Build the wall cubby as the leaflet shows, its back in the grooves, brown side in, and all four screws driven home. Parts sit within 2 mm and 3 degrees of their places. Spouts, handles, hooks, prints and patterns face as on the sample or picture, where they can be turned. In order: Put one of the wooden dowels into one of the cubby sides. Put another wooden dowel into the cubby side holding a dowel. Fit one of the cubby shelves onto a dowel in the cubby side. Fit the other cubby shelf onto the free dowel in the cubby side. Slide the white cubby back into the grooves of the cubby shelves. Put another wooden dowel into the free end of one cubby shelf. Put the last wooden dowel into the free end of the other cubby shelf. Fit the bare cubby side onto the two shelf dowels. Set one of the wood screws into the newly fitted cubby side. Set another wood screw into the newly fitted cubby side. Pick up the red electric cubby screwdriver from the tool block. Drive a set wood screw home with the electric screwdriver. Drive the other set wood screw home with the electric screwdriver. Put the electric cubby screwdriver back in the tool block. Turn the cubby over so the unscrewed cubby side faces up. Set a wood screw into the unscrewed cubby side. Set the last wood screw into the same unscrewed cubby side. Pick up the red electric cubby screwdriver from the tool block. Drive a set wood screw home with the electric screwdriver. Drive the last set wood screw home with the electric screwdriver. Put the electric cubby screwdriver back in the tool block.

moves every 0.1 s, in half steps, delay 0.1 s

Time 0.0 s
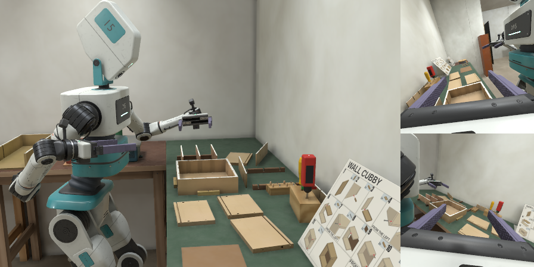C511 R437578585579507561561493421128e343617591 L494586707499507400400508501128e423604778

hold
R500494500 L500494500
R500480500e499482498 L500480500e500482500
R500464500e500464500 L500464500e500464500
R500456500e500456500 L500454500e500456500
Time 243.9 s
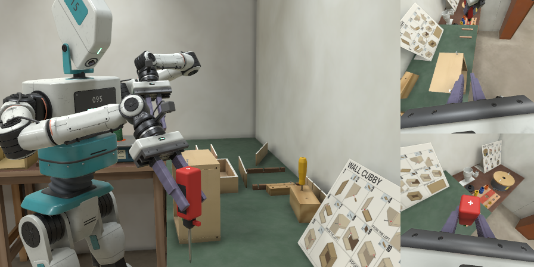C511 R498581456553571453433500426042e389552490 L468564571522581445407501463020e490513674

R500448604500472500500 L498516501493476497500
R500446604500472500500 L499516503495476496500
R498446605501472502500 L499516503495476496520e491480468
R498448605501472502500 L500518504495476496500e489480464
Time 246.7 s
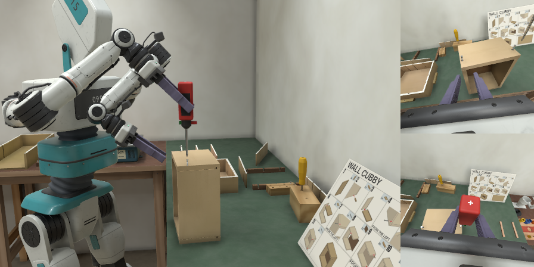C511 R495542536571571501501500400042e400536495 L470590581580559506507500400040e462506614

L503508505499492498500e503514493
L501504502
hold
hold
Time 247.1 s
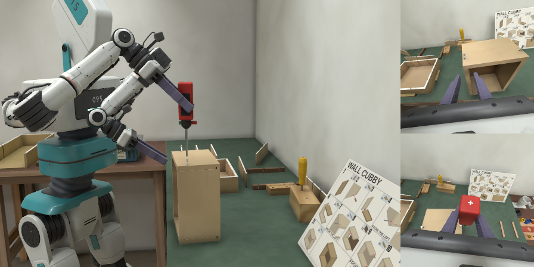C511 R495542536571571501501500400042e400536495 L471592582581557513516500401040e463510612

L508506502
L519514504
L531522504
L539526506
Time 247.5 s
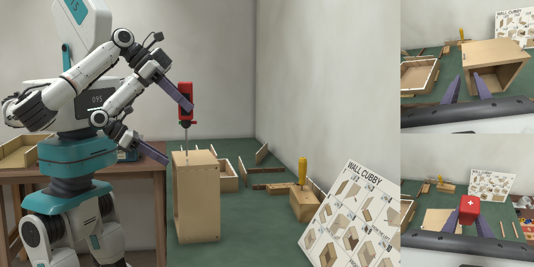C511 R495542536571571501501500400042e400536495 L472593582581557513516499401040e465510613

L545530507502500499500
L548534508
L545532507
L539528506498500501460
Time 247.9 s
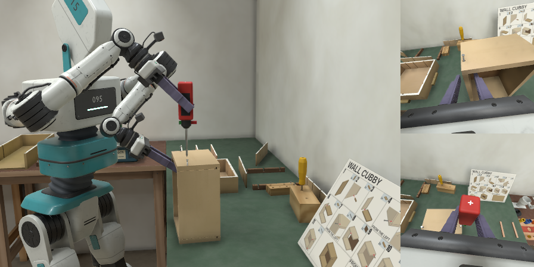C511 R495542536571571501501500400042e400536495 L483601584581557513516500401040e469513615

L529522505
L521514503
L511508502
hold
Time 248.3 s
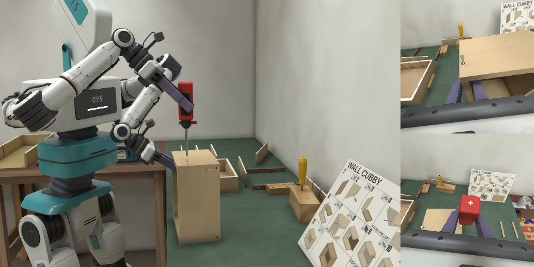C511 R495542536571571501501500400042e400536495 L490606585581558513516500401015e472516617

L503502501
hold
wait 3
R500502507
R500504514
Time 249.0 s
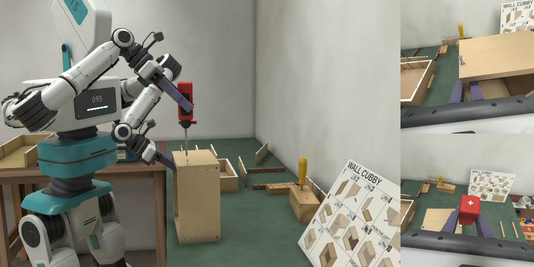C511 R495542536571571501501500400042e400536495 L490606585581558513516500401014e472516617

R501508516
R501510513
R501512509
R500514504
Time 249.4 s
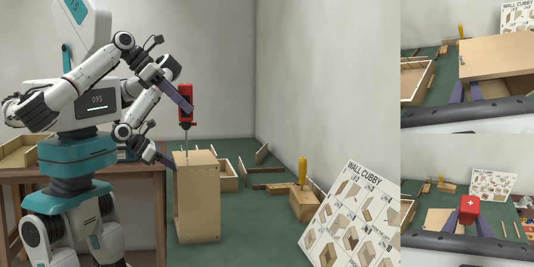C511 R495544539571571501501500400042e401536496 L490606585581558513516500401014e472516617

R501512502
R502510499
R502512499
R503512498
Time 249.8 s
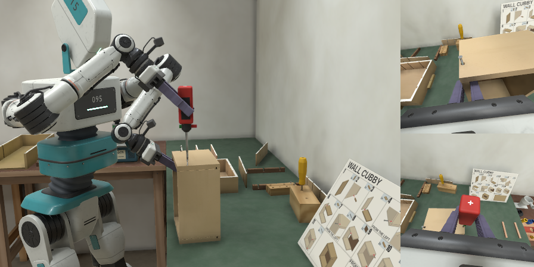C511 R495545540571570501501500400042e401538496 L490606585581557513516500401014e472516617

hold
R502508499
hold
hold
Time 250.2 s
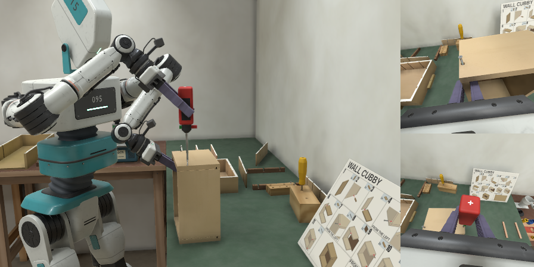C511 R495546540571570501502500400042e401538496 L490606585581557513516500401014e472516617

R503512498
R504516500
hold
R503516498
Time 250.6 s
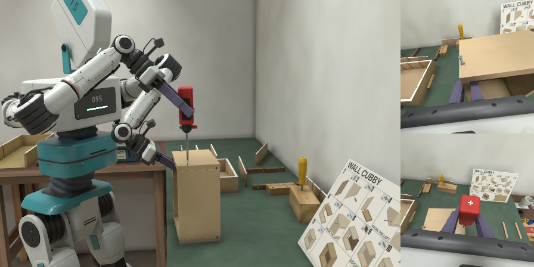C511 R495546540571570501502500400042e401538496 L490606585581557513516500401014e472516617

hold
R505516497
hold
hold
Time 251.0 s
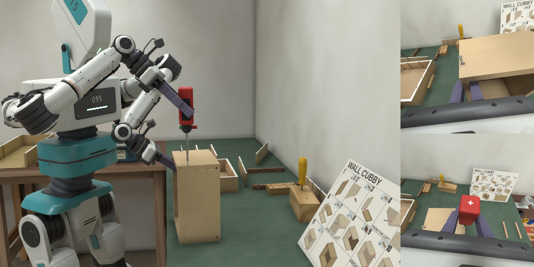C511 R495546540571570501502500400042e401538496 L490606585581557513516500401014e472516617

R503516498
hold
hold
R505516497
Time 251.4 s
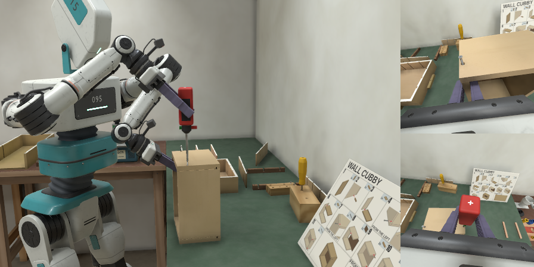C511 R495546540571570501502500400042e401538496 L490606585581557513516500401014e472516617

hold
hold
hold
R505520497 L502502499500500500500
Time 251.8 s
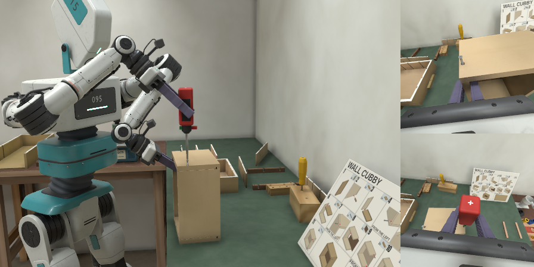C511 R495546540571570502502500400042e401538496 L490606585581557513516500401014e472516617

R505524497
R508526497
R508530497
hold
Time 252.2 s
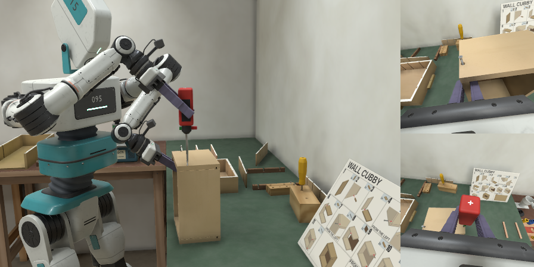C511 R495546540571570501502500400042e401538496 L490606585581557513516500401014e472516617

R507530496
hold
R508530495
hold
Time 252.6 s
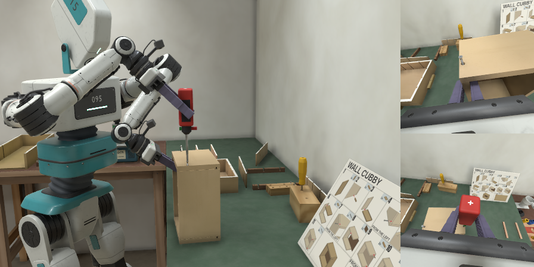C511 R495547540571570502502500400042e401539495 L490606585581557513516500401014e472516617

R508530497
hold
hold
hold
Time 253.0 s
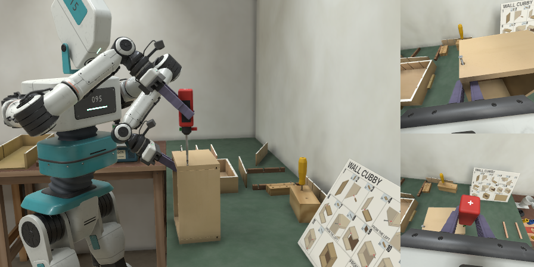C511 R495547540571570501502500400042e401539495 L490606585581557513516500401014e472516617

R507528496
R507528496
hold
R507528496
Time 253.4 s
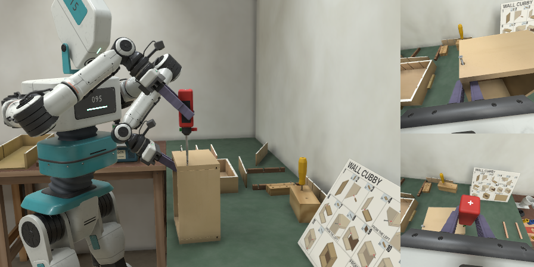C511 R495548540571570502502500400042e400539495 L490606585581557513516500401014e472516617

hold
R508528497
hold
R507528496
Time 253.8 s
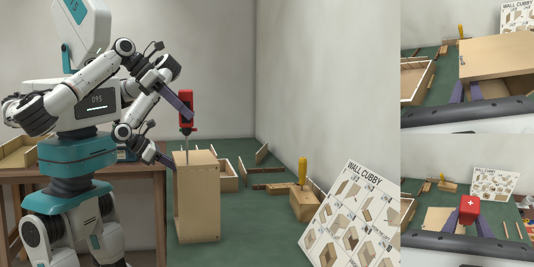C511 R495548540571570502502500400042e400539495 L490606585581557513516500401014e472516617

R507528496
hold
hold
R508528495
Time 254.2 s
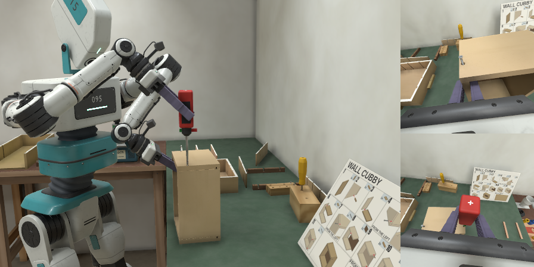C511 R495548540571570502503500400042e400539495 L490606585581557513516500401014e472516617

hold
hold
R507528496
R507530496
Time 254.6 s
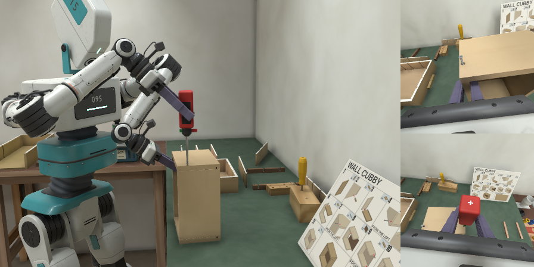C511 R495548540571571502503500400042e400540495 L490606585581557513516500401014e472516617

hold
hold
R507530496
hold
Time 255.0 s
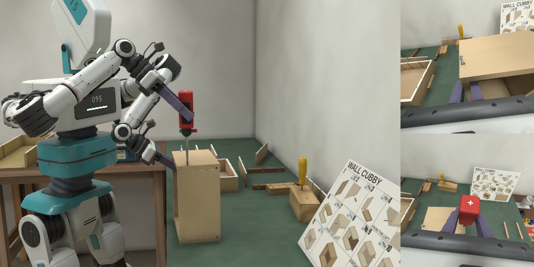C511 R495549540571570502503500400042e400540495 L490606585581557513516500401014e472516617

R507530496
hold
R508530495
hold
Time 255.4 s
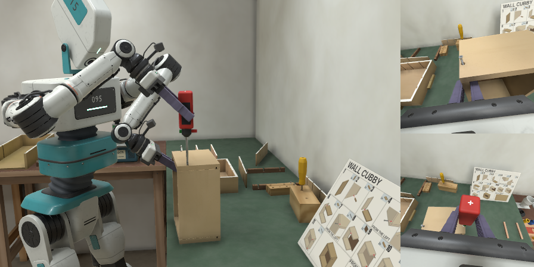C511 R495549540571570502503500400042e400540495 L490606585581557513516500401014e472516617

R507530496
R507532496
hold
hold
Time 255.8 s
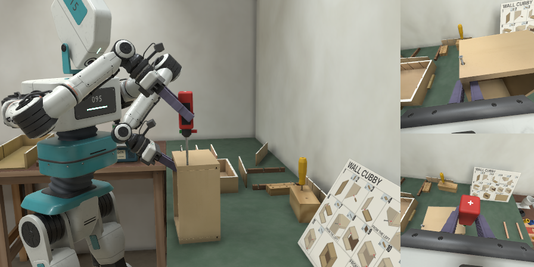C511 R495549540571570502503500400042e400540495 L490606585581557513516500401014e472516617

hold
hold
R508532497
hold
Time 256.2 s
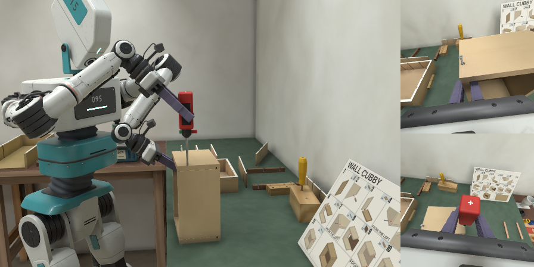C511 R495549540571570502503500400042e400540495 L490606585581557513516500401014e473516617

hold
R508532495
hold
R508532495
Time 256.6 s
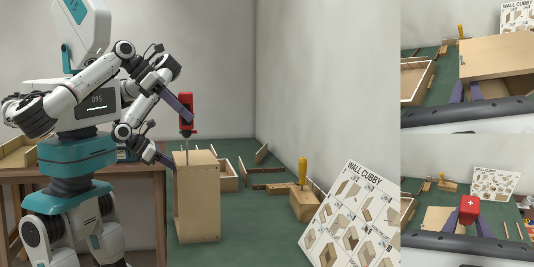C511 R495549540571570502503500400042e400540495 L490606585581557513516500401014e473516617

hold
R507532496
hold
hold
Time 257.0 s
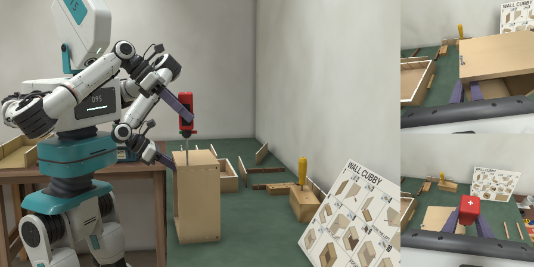C511 R495550540571570502503500400042e400541495 L490606585581557513516500401014e472516617

hold
hold
hold
hold
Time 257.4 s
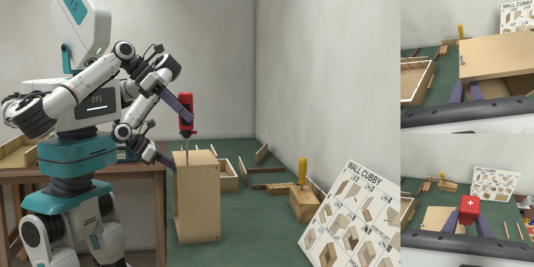C511 R495550540571570502503500400042e400541495 L490606585581557513516500401014e472516617

hold
hold
hold
hold
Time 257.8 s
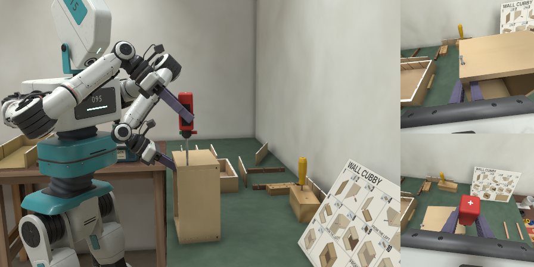C511 R495550540571570502503500400042e400541495 L490606585581557513516500401014e472516617

hold
hold
R507532496
hold
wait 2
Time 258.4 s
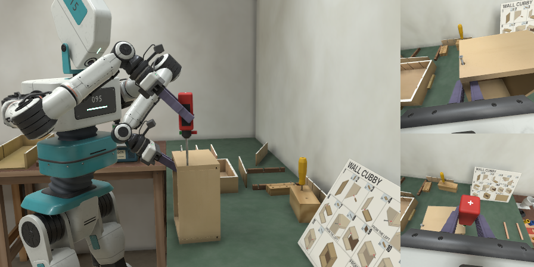C511 R495550540571570502504500400042e400541495 L490606585581557513516500401014e472516617

hold
hold
hold
hold
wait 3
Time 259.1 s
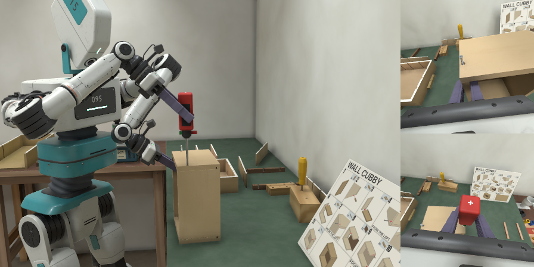C511 R495550540571570502504500400042e400541495 L490606585581557513516500401014e472516617

hold
R507520496
R505506497
R502484499
R499464498
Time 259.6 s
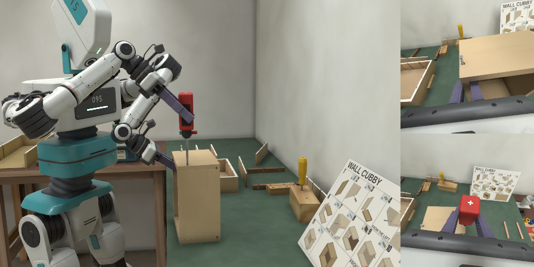C511 R495550540571570502503500400042e400540495 L490606585581557513516500401014e472516617

R497458499
R500468500
R501484502
R500494500
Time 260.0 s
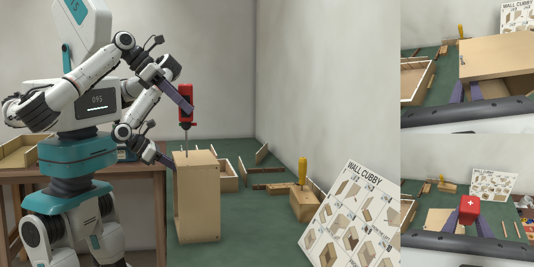C511 R495543540571571501501500400042e401536496 L490606585581557513516500401014e472516617

hold
hold
R499490524500488500500
R497482552498474501500
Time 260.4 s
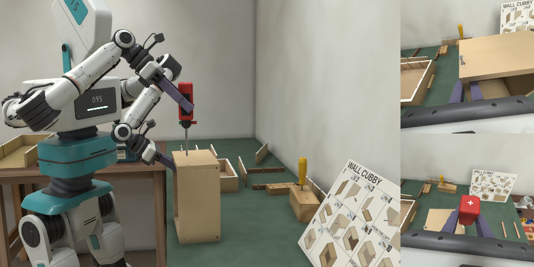C511 R495542540571571501501500400042e401536496 L490606585581557513516500401014e472516617

R496480571497462499500
R494482584497454499500
R491490591498448501500
R490496596498444501500
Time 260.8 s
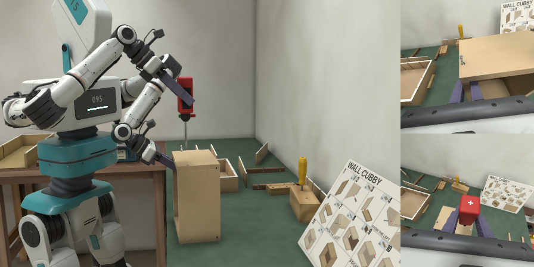C511 R494539554568571518528498404042e405535499 L490606585581557513516500401014e472516617

R489504595500446500500
R487508588503450501500
R488512574504458500500
R489512561504468500500
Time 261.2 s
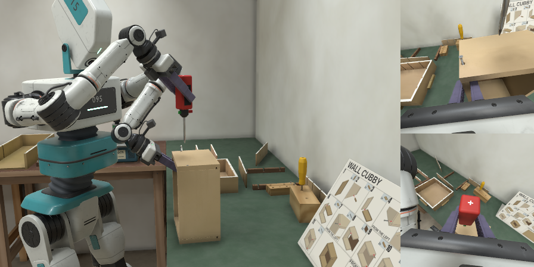C511 R491539575554572544564499423042e412537504 L490606585581557513516500401014e472516617

R492510540503478501500
R496506524502488499500
R498502508500496500500
hold
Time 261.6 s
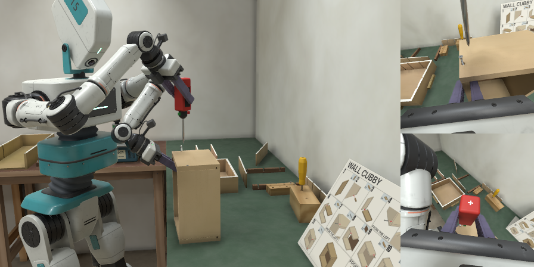C511 R490542584545571554577500436042e416540508 L490606585581557513516500401014e472516617

R500498500500500500500
hold
R500500500
R496502505
R492506510
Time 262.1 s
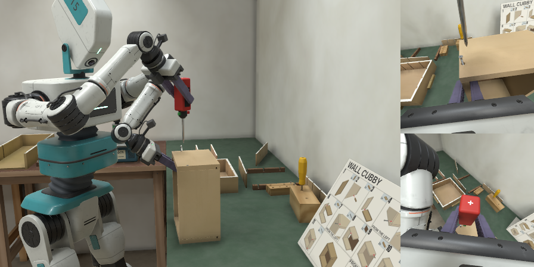C511 R489542585545571554577500436042e416540508 L490606585581557513516500401014e472516617

R490510511
R490512511
R495512508
R498512504
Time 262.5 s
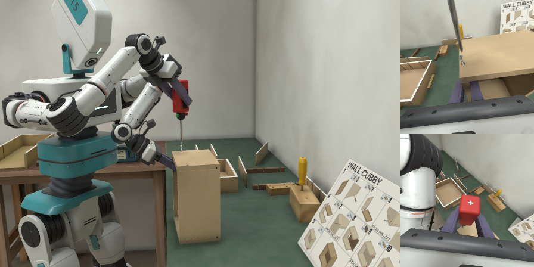C511 R487544587545571554577500436042e416542508 L490606585581557513516500401014e472516617

R500512500
R502512499
R503514501
hold
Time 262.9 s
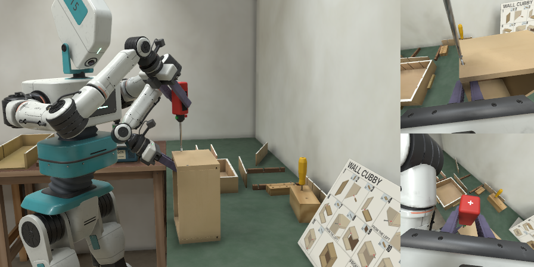C511 R487545588545570555577500436042e415543507 L490606585581557513516500401014e472516617

hold
R504512500
R506514498
R504514500501500502500
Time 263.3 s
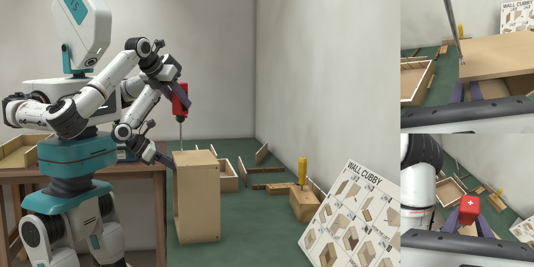C511 R487546588545571554577500436042e415543507 L490606585581557513516500401014e472516617

hold
hold
hold
hold
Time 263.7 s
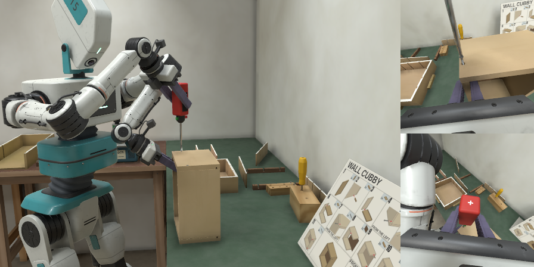C511 R487546588545571555577500436042e415543507 L490606585581557513516500401014e472516617

R506516501
R506520501
R506526501
R507528500
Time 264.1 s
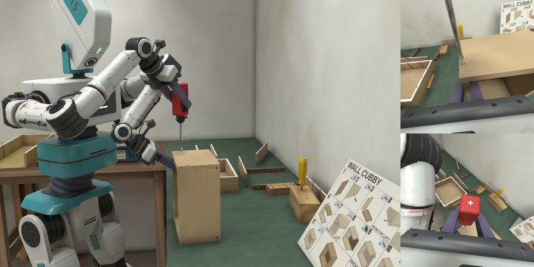C511 R487546588545571555577500436042e415543507 L490606585581557513516500401014e472516617

R508530502
R508530502
R508530502
R508530502
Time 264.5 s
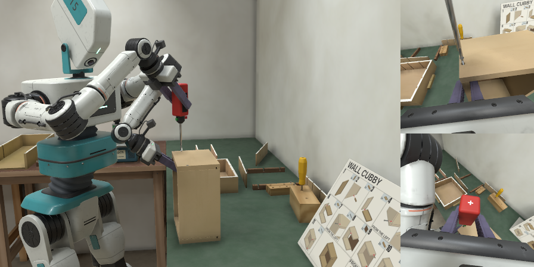C511 R487546587545571555577500437042e415543507 L490606585581557513516500401014e473516617

R508530502
R508530502
hold
R508530502
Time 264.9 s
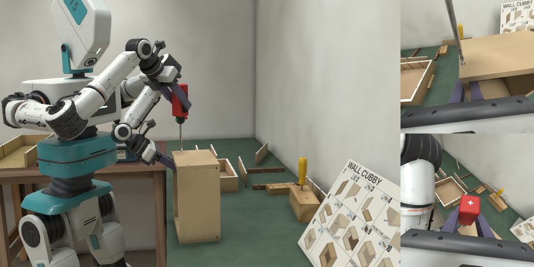C511 R487547587545571555577500437042e415544507 L490606585581557513516500401014e473516617

hold
hold
R508530502
hold
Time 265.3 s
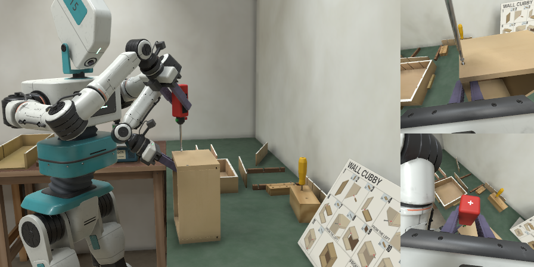C511 R487547587544571555578500437042e415544507 L490606585581557513516500401014e473516617

hold
hold
R508528502
R508528502
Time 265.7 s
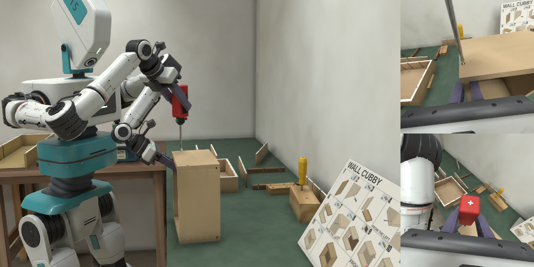C511 R487547588544571555578500437042e415544507 L490606585581557513516500401014e473516617

hold
R508528502
hold
hold
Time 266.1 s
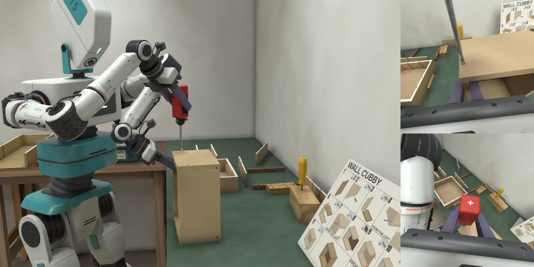C511 R487548588544571555578500437042e415544507 L490606585581557513516500401014e473516617

hold
R508526502
hold
hold
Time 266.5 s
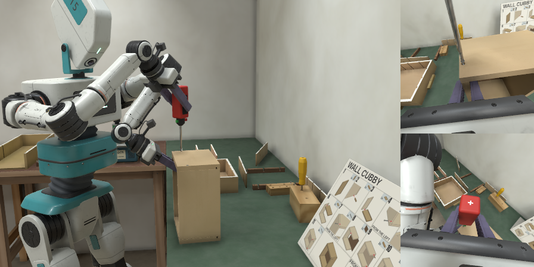C511 R487548588544571555578500437042e415544507 L490606585581557513516500401014e473516617

R508528502
R508530502
hold
R508530502
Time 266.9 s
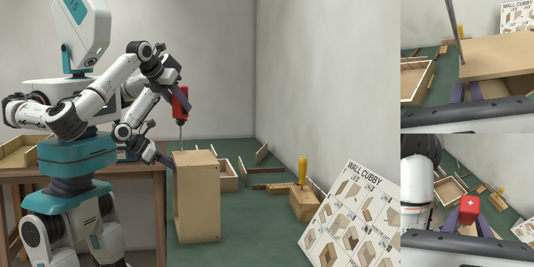C511 R487548588544571555578500437042e415545507 L490606585581557513516500401014e473516617

hold
R508530502
hold
R508530502
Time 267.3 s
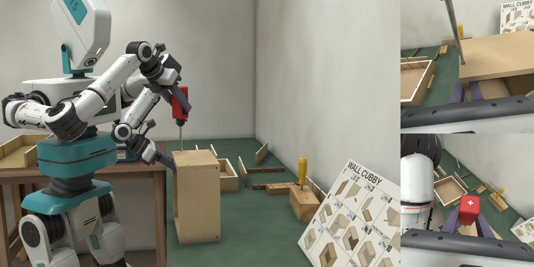C511 R487549588544571555578500437042e415545507 L490606585581557513516500401014e473516617

hold
R508530502
hold
R508530502
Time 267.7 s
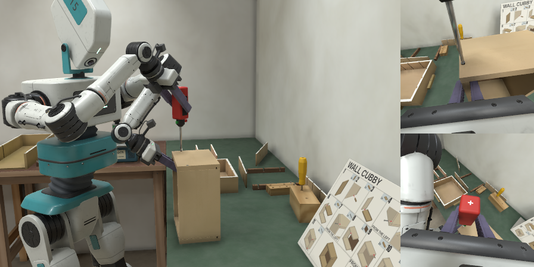C511 R487549588544571555578500437042e415545507 L490606585581557513516500401014e473516617

hold
hold
R508530502
hold
